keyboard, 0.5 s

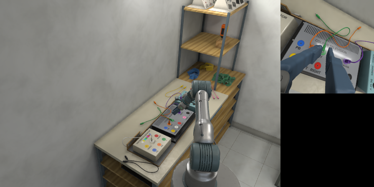R 258 1171 1509, -47 83 28, 47 -3 88, 16. Base. Camera 1325, -1 55 83, 100 2 0

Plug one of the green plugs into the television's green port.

> a18 f2 k1 e5 l20
